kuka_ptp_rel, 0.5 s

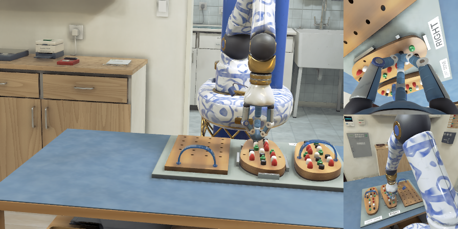R joints -21 29 -13 116 11 36 -117, 467 74 862, 1 0 -100, -48 88 0, 0, tips 0 -6 146, 5 4 145, -6 3 147. Torso joints 515. Base. Camera 1938 19 1269, -96 -13 -24, -14 99 3

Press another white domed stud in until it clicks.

PTP_REL {A1 1.68, A2 3.77, A3 0.69, A4 -6.25, A5 0.03, A6 2.50, A7 -0.41}
GRIP(1.5)
SET_thumb({thumb_x 0.0, thumb_y 1.4, thumb_z 0.0})
SET_index({index_x -1.1, index_y -0.1, index_z 0.3})
SET_middle({middle_x 1.2, middle_y -0.1, middle_z 0.1})
SET_torso({t1 0.9})
